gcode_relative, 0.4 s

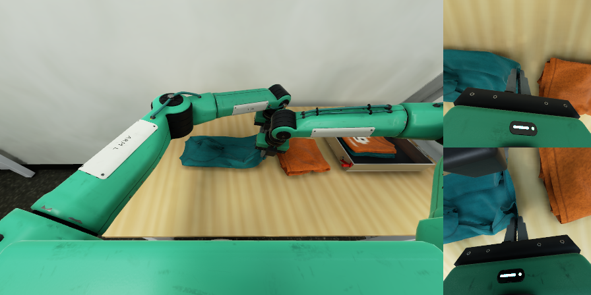R 512 -182 75, 20 3 -98, -17 -98 -6, 4. L 639 -196 74, 11 3 -99, -15 -99 -5, 5. Base. Head 0 50. Camera 133 -2 578, 64 0 -77, 0 -100 0

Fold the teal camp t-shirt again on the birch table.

T1 G91 G1 X0.6 Y3.4 Z7.9 A-0.7 B0.3 C0.3 S0.0
T2 G91 G1 X0.2 Y4.2 Z7.7 A-0.7 B0.1 C-0.1 S6.9
